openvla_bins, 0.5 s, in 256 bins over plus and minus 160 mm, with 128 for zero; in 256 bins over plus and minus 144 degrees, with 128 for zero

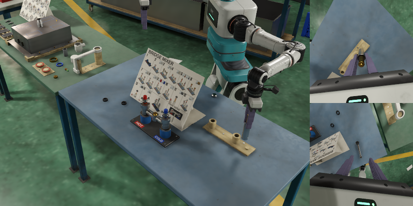R -63 -458 1958, 0 79 61, -15 -60 79, 62. L 426 94 1540, 1 80 60, -1 60 -80, 29. Base. Camera 1168, 0 -79 -61

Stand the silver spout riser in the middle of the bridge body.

128 128 128 128 128 128 123 64 79 156 128 103 109 36 128 128 128
